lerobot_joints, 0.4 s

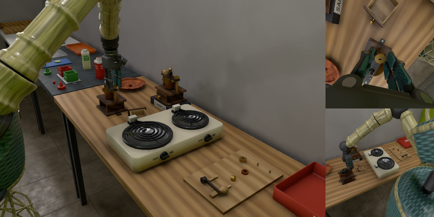R joints 131 -1 46 97 138 52 149, 677 160 157, 1 1 -100, -100 -7 -1, 34. Torso joints 629. Base. Camera 22 -1004 667, 57 69 -44, 77 -64 -1
{"j1.pos": 131.3, "j2.pos": -1.1, "j3.pos": 45.7, "j4.pos": 97.2, "j5.pos": 137.8, "j6.pos": 51.7, "j7.pos": 149.5, "grip.pos": 30, "t1.pos": 629.2, "forward.pos": 0.0, "left.pos": 0.0, "turn_left.pos": 0.0}

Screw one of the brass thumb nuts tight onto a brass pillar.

{"j1.pos": 128.0, "j2.pos": 2.2, "j3.pos": 50.1, "j4.pos": 97.6, "j5.pos": 131.0, "j6.pos": 54.8, "j7.pos": 128.7, "grip.pos": 30, "t1.pos": 629.2, "forward.pos": 0.1, "left.pos": 0.0, "turn_left.pos": 0.0}
